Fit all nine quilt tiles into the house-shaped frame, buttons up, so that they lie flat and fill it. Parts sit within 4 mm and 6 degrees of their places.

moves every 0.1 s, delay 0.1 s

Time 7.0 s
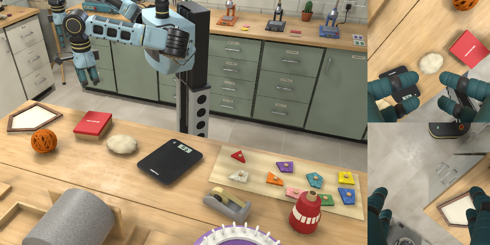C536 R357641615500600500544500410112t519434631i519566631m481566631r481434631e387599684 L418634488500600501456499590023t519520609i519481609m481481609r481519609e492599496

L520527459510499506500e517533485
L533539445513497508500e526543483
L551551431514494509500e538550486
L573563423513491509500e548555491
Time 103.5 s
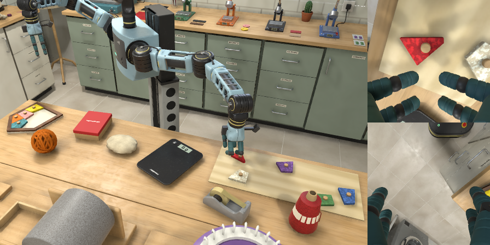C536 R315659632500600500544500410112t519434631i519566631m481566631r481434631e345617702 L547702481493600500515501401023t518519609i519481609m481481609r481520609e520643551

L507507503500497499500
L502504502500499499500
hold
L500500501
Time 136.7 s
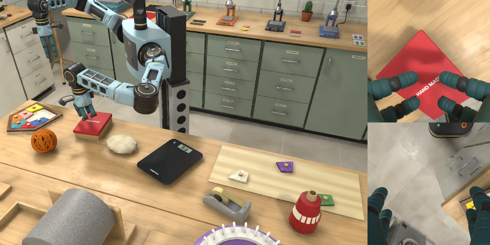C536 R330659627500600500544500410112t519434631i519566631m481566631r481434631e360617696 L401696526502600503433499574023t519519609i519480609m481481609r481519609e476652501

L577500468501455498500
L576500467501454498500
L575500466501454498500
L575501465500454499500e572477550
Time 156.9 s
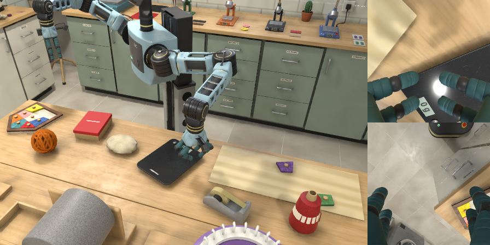C536 R344659619500600500544500410112t519434631i519566631m481566631r481434631e377617688 L514699469498600505408500460023t518520609i519481609m481481609r481520609e550636535

B452549499
B452549499
B453547500
L499499501 B455545500
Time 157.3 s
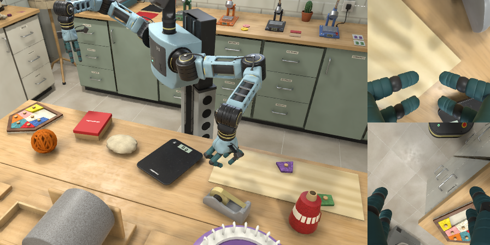C536 R371659610500600500544500410112t519434631i519566631m481566631r481434631e404617678 L541699459498600505408500461023t518520609i519481609m481481609r481520609e577636525

B459541500
B464536500
B470530500
B477523500
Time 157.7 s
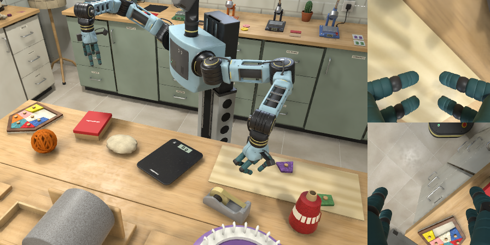C536 R394659602500600500544500410112t519434631i519566631m481566631r481434631e425617671 L564699452498600505408500461023t518520609i519481609m481481609r481520609e598636518

B485515500
B493507500
hold
hold
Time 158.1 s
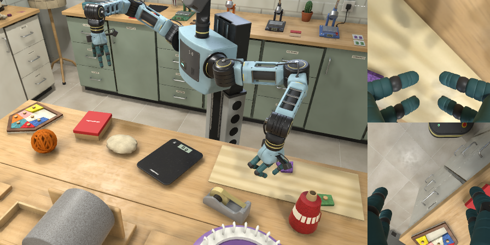C536 R402659600500600500544500410112t519434631i519566631m481566631r481434631e431617670 L571699449498600505408500461023t518520609i519481609m481481609r481520609e603636516

hold
hold
hold
hold
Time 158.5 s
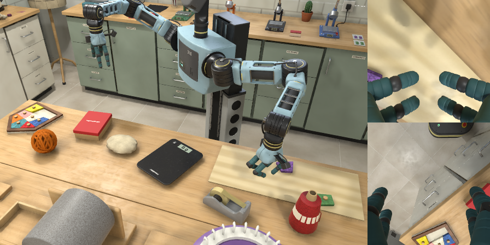C536 R401659600500600500544500410112t519434631i519566631m481566631r481434631e431617669 L571699449498600505408500461023t518520609i519481609m481481609r481520609e603636516

hold
L506499500
L514499498
L526499496
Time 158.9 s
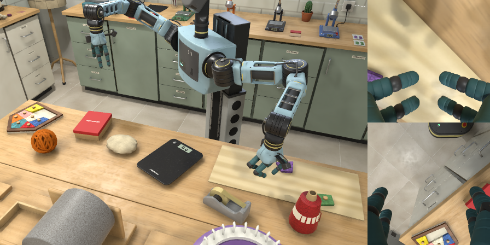C536 R401659600500600500544500410112t519434631i519566631m481566631r481434631e431617669 L571699449498600505408500461023t518520609i519481609m481481609r481520609e603636516

L537499493
L549499490
L558499487
L564499483e498505493
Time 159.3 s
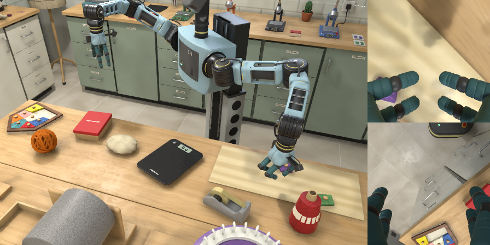C536 R401659600500600500544500410112t519434631i519566631m481566631r481434631e431617669 L584699446497600505408500461023t518520609i519481609m481481609r481520609e604636517

L565500479e495508486
L561501478e492509479
L556502478e489510475
L546505481
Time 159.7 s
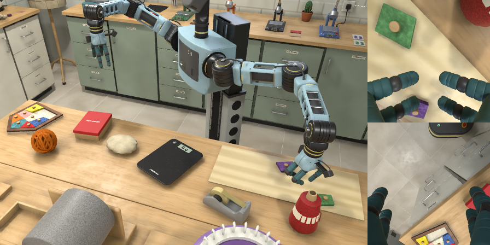C536 R401659600500600500544500410112t519434631i519566631m481566631r481434631e431617669 L605699439497600506408499461023t518520609i519481609m481481609r481520609e601639511

L536509485
L522511491
L512510496
L504507499
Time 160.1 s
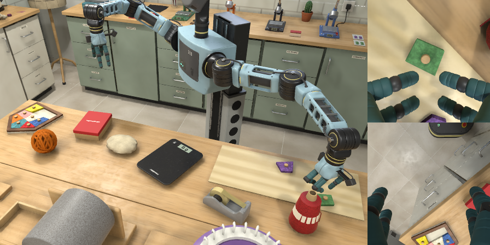C536 R401659600500600500544500410112t519434631i519566631m481566631r481434631e431617669 L616702434497600506408499461023t518520609i519481609m481481609r481520609e598642505

hold
hold
hold
hold
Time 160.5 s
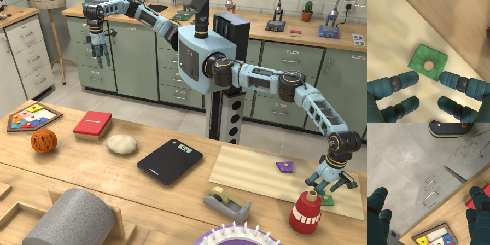C536 R401659600500600500544500410112t519434631i519566631m481566631r481434631e431617669 L617704434498600505408500461023t518520609i519481609m481481609r481520609e598643505

L501505501
L501512501
L501516501
L500517501
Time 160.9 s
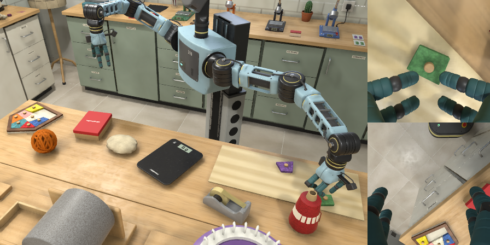C536 R401659600500600500544500410112t519434631i519566631m481566631r481434631e431617669 L617707434498600505408500461023t518520609i519481609m481481609r481520609e598644504

L500514501
L500511501
L501506501
hold
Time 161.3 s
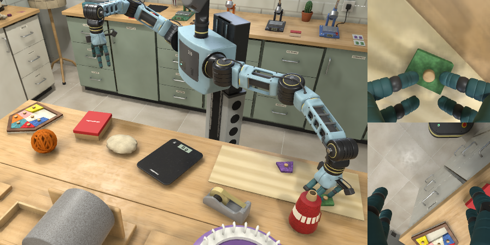C536 R401659600500600500544500410112t519434631i519566631m481566631r481434631e431617669 L617711434498600505408500461022t518519609i519481609m481481609r481520609e598645504

Li500499500
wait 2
Lt501495500i500504501m500505500r500495500
hold
Li500504501m500505500r500495500
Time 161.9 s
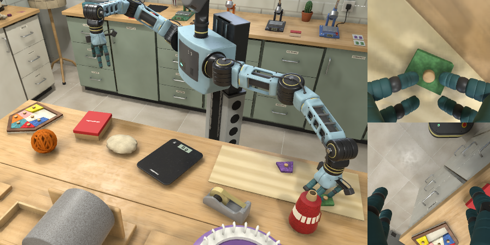C536 R401659600500600500544500410112t519434631i519566631m481566631r481434631e431617669 L617711434498600505408500461018t519517608i519482608m481482609r481518609e598645504

Lt500496501i500504501m500505500r500495500
Lt500496501i500504501m500505500r500495500
Lt500501501i500504501m500505500r500495500
Li500499500m500505500r500495500
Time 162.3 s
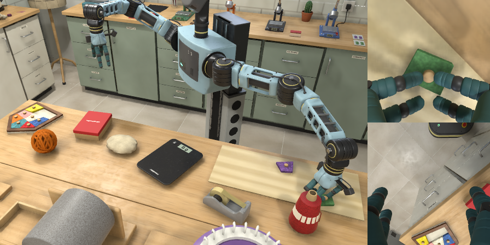C536 R400659600500600500544500410112t519434631i519566631m481566631r481434631e431617669 L617711434498600505408500461010t519512609i519486609m481488609r481512609e598645504

Lm500505500r500495500
Lm500505500r500495500
Lt499500501i500501501m500500499r500500499
Lt499499500i500504499m500501498r500498498
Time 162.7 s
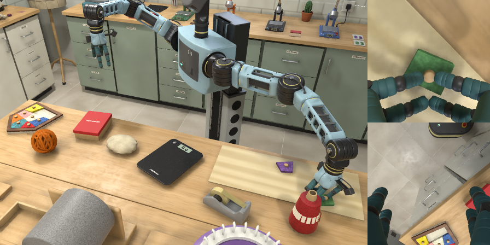C536 R401659600500600500544500410112t519434631i519566631m481566631r481434631e431617669 L617711434498600505408500461011t518514608i519487608m481493608r481507609e598645504

Lt500498499m500502497r500498497
Li500504498r500497498
L500501501i500503499
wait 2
L500497501
L500489501
L499477502
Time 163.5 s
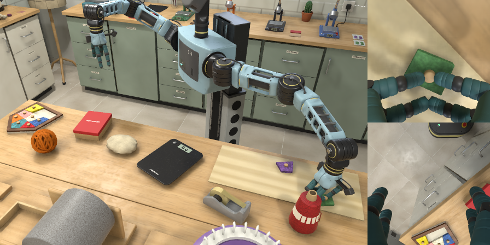C536 R401659600500600500544500410112t519434631i519566631m481566631r481434631e431617669 L617711434498600505408500461010t519513608i519488608m481493607r481506608e598645504

L497464503
L491458506
L483459509500501500500
L470466514500502500500e510487520
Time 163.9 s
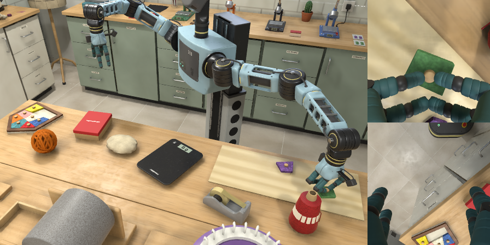C536 R401659600500600500544500410112t519434631i519566631m481566631r481434631e431617669 L614698435498600505408500461010t519513608i519488608m481493607r481506608e599639507

L453476521500504500500e513490528
L438486528500505501500e513491530
L427493533500506501500e511493528
L421497536501506501500
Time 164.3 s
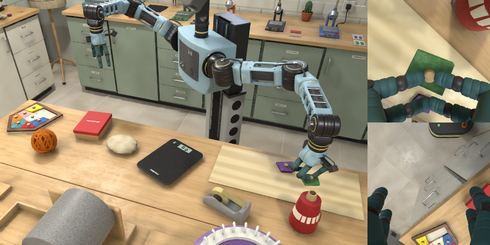C536 R401659600500600500544500410112t519434631i519566631m481566631r481434631e431617669 L596693442499600504406501466010t519513608i519488608m481493607r481506608e603636516

L418498536501507501500
L418500536501506501500
L417500536501507502500e499498498
L418500536501506502500e495500488
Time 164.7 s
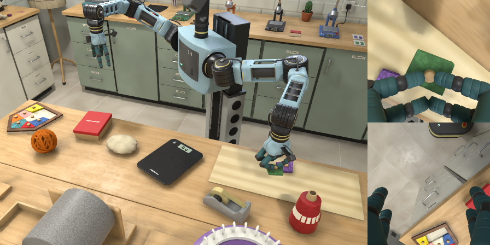C536 R401659600500600500544500410112t519434631i519566631m481566631r481434631e431617669 L569692454500600504404501473010t519513608i519488608m481493607r481506608e604633520

L418499536501507502500e493500482
L418500537501506501500e489502473
L418500538501506501500
L419500538501506501500
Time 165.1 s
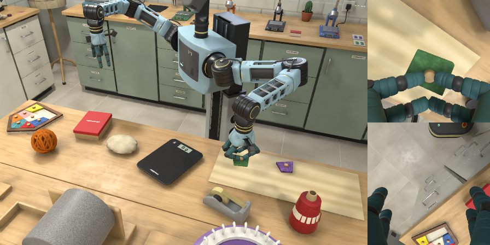C536 R401659600500600500544500410112t519434631i519566631m481566631r481434631e431616669 L542692465501600504402501480010t519513608i519488608m481493607r481506608e600634512

L420500539501507502500
L420500540501507502500
L420500541501507502500
L420500542501506501500
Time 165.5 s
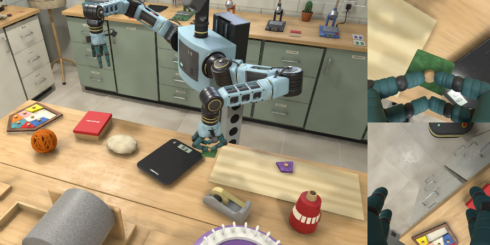C536 R401659600500600500544500410112t519434631i519566631m481566631r481434631e431616669 L515692477501600504401501488010t519513608i519488608m481493607r481506608e589636495

L421500543501506501500
L421500544500506501500
L422499546500507502500
L422499546500507502500e405536473
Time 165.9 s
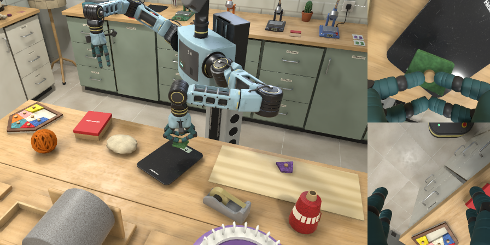C536 R401659600500600500544500410112t519434631i519566631m481566631r481434631e431616669 L489693491501600505400501495010t519513608i519488609m481493607r481506608e564647478

L423499547501506502500e403530486
L426499546500506501500e406523497
L431499544500506501500e412516507
L440499540499505501500
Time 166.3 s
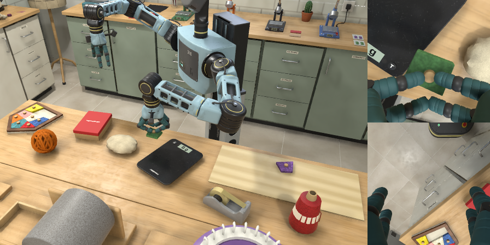C536 R400659600500600500544500410112t519434631i519566631m481566631r481434631e431616670 L464693506501600505400501502010t519513608i519488609m481493607r481506608e532656475

L450499533500504501500
L463499525500503502500
L474500517500503502500t500498500i500504498e472499510
L485500510e484496506
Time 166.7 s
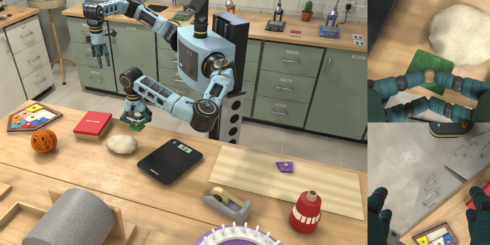C536 R400659600500600500544500410112t519434631i519566631m481566631r481434631e431617670 L450693515501600505400501506010t519513608i519488608m481493607r481506608e515657479

hold
L498499502
hold
hold
hold
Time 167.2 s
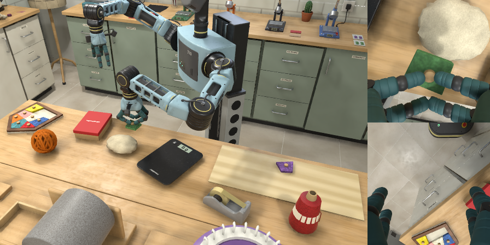C536 R401659600500600500544500410112t519434631i519566631m481566631r481434631e431616670 L448693516500600505400500507009t519513609i519488609m481493607r481506608e514656480

B502498500
B508491500
B518482500
B527473500
B534466500
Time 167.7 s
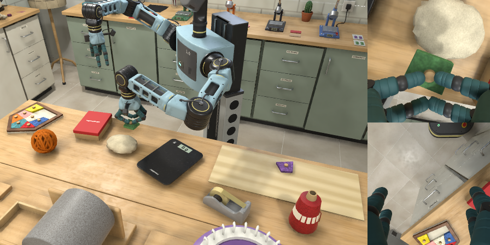C536 R395659602500600500544501410112t519434631i519566631m481566631r481434631e422617672 L442692518500600505400499507009t519513609i519488609m481493607r481506608e504656483

B540460500
B544456501
B545454501
B544455500
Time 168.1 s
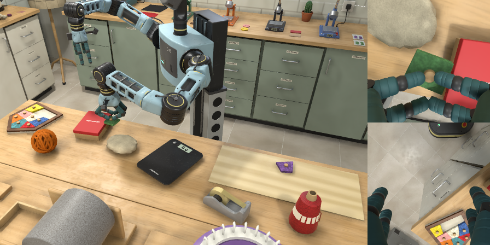C536 R371659610500600500544500410112t519434631i519566631m481566631r481434631e398616681 L418693526500600505400500507009t519513609i519488609m481493607r481506608e481656491

B542458500
B537463500
B531469500
B523477500
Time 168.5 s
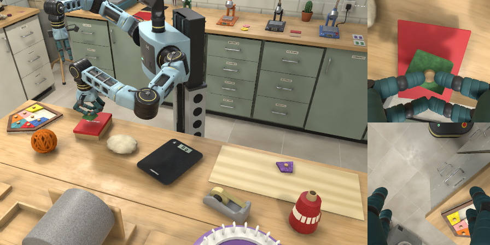C536 R347660618501600500544500410112t519434631i519566631m481566631r481434631e376616688 L394693534501600505400500507009t519513609i519488609m481493607r481506608e460656498

B513487500
hold
Lt500497498i500503498m500503499
hold
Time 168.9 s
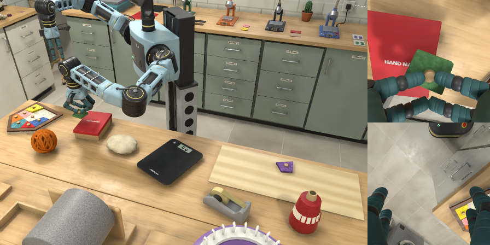C536 R341659620500600500544500410112t519434631i519566631m481566631r481434631e372616690 L389693536501600505400500507009t519513609i519488609m481493607r481506608e455656500

hold
hold
hold
hold
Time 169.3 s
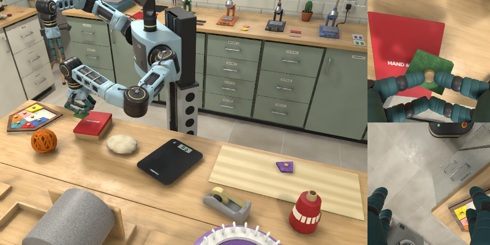C536 R341659620500600500544500410112t519434631i519566631m481566631r481434631e372616689 L389693536501600505400500507009t519513608i519488609m481494608r481506608e455656500

hold
hold
L501500500
hold
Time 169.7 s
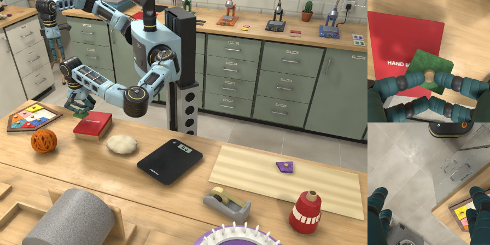C536 R342659620500600500544500410112t519434631i519566631m481566631r481434631e372616690 L389692536500600505400500507009t519513608i519488609m481494608r481506608e455656500

hold
hold
L497501502
L491503505
L479503512
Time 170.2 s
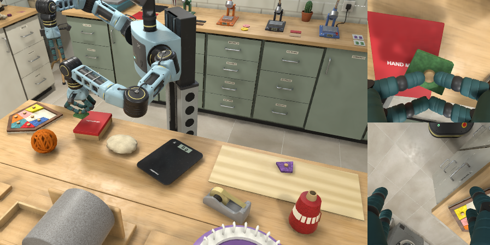C536 R342659620500600500544500410112t519434631i519566631m481566631r481434631e372616690 L388693536500600505400500507009t519513608i519488609m481494608r481506608e454657500

L467502518
L452503526
L440504532
L433506536
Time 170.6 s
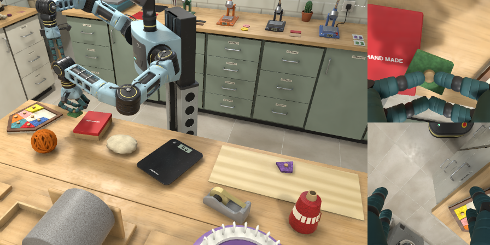C536 R342659620500600500544500410112t519434631i519566631m481566631r481434631e372616689 L376694542501600506400501507009t519513608i519488609m481494608r481506608e440656508

L432507537
L435508536
L441510532
L454515525
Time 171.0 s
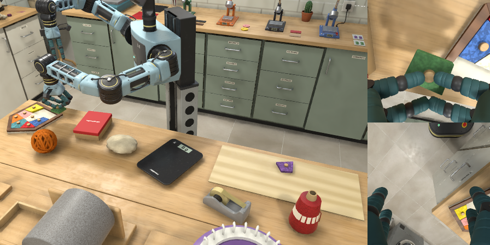C536 R342659620500600500544500410112t519434631i519566631m481566631r481434631e372616690 L354697554502600506400502507009t519513608i519488609m481494608r481506608e422653529

L468519518
L482519510
L492515504
L498509501
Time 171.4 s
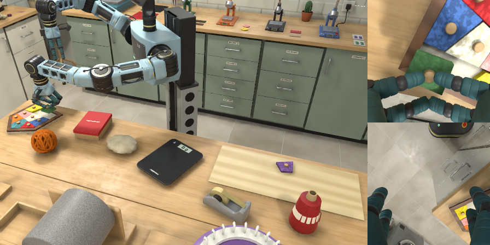C536 R342659620500600500544500410112t519434631i519566631m481566631r481434631e372616690 L343703560502600505400501507009t519513608i519488609m481494608r481506608e417653541

L501504500
hold
hold
hold
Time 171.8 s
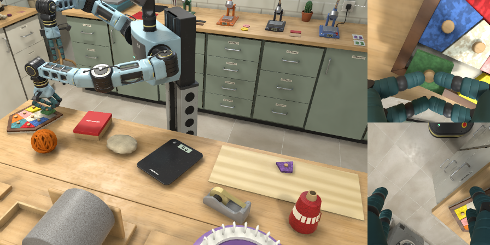C536 R342659620500600500544500410112t519434631i519566631m481566631r481434631e372616690 L342705560500600505400500507009t519513608i519488609m481494608r481506608e417654541

hold
hold
L503500498
hold
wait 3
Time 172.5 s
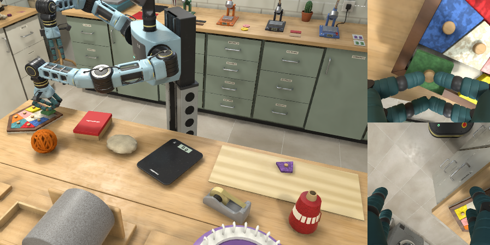C536 R342659620500600500544500410112t519434631i519566631m481566631r481434631e372616690 L342705560500600505400500507009t519513608i519488609m481494608r481506608e417654540

L503503500500502500500
L503507500500503500500
L503511500500503500500
L503512499
L502510499
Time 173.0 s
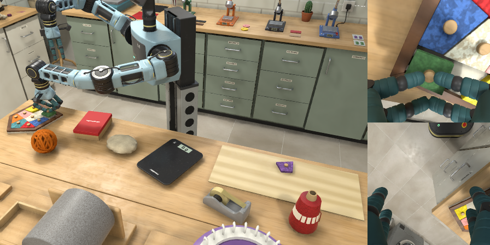C536 R342659620500600500544500410112t519434631i519566631m481566631r481434631e372616690 L343708560501600505401500510009t519513608i519488609m481494608r481506608e417655540

L502507499
L503503500
L504501500
L504501500
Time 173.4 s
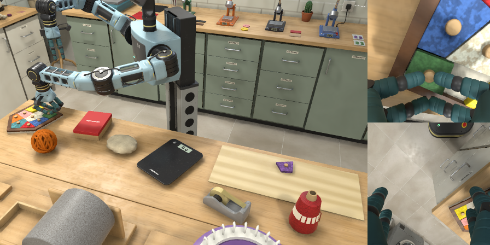C536 R342659620500600500544500410112t519434631i519566631m481566631r481434631e372616690 L343710560501600505401500510009t519513608i519488609m481494608r481506608e418656539

L503502500
hold
hold
hold
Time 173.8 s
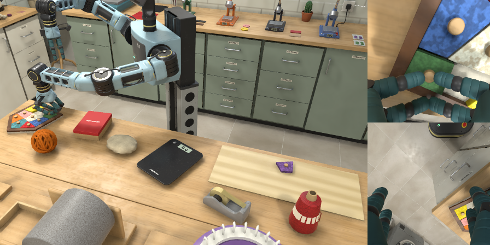C536 R342659620500600500544500410112t519434631i519566631m481566631r481434631e372616690 L343710560501600505401500510009t519513608i519488609m481494608r481506608e418657539

Lt500498499i499503499m500502499
L502499499t500499500i500501500m500501500r500499500
L502498499t500501500i500499500m500499500r500501500
L502496499t500503500i500497500m500497500r500503500
L502490499t500505500i500495500m500495500r500505500
L504482498t500508500i500492500m500489500r500511500
L512473494500497500500t500504500i500495500m500490500
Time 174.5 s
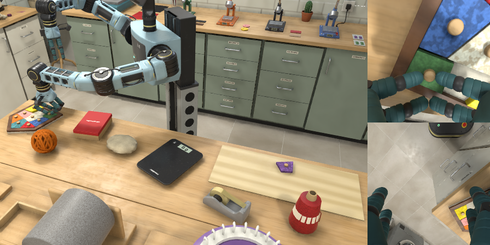C536 R342659620500600500544500410112t519434631i519566631m481566631r481434631e372616690 L343709559501600505401500510017t519517609i519484609m481490608r481510608e418655538

L523468487500492500500r500508500
L541471476500485500500m500496500
L558478466501480500500m500498501
L570487459501476500500
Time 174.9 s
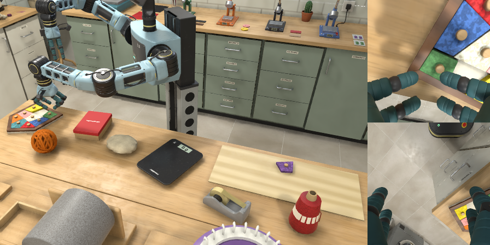C536 R342659620500600500544500410112t519434631i519566631m481566631r481434631e372616690 L351699555499600505400499500024t519520609i519480609m481481608r481519609e426655523

L574492457501474499500
L576495456501474498500
L576496457501474498500
L576497456500474498500
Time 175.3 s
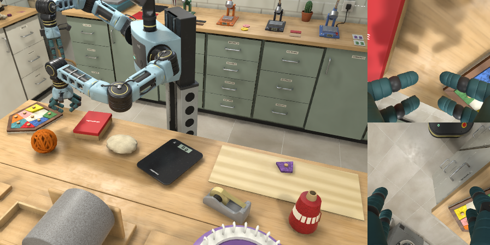C536 R342659620500600500544500410112t519434631i519566631m481566631r481434631e372616690 L375696541496600505404498471024t519520609i519480609m481481609r481520609e448658504

L576499456500473498500
L576499455501473498500
L575499455501474498500r500500501
L576500455501474498500
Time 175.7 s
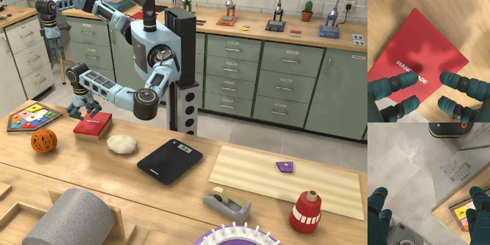C536 R342659620500600500544500410112t519434631i519566631m481566631r481434631e372616690 L400696526495600504417498444024t519520609i519480609m481481609r481520609e476656495

L576500455500474498500
L577500455500473498500
L577499455500473498500
L577499456501473498500
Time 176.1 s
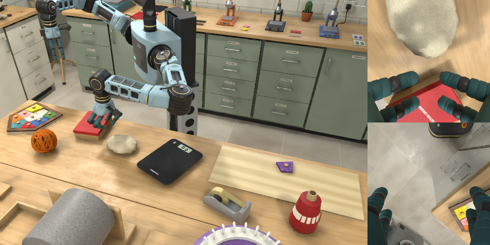C536 R342659620500600500544500410112t519434631i519566631m481566631r481434631e372616689 L425696510494600503438499422024t519520609i519480609m481481609r481520609e507646498

L577499456501473498500
L578499456500474499500e562470550
L578499456499474499500e552476551
L579499457499474499500e543482550
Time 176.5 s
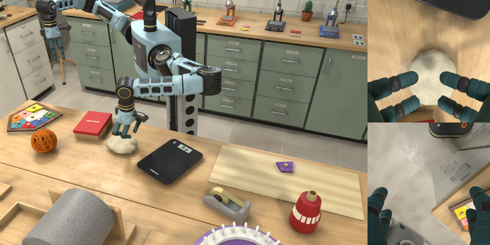C536 R342659620500600500544500410112t519434631i519566631m481566631r481434631e372617689 L450696495494600503464500407024t519520609i519480609m481481609r481520609e530635515

L580499458500473499500e534487546
L581498459500473499500e526490541
L581498459500473499500e520493535
L582499461499473499500e515495529
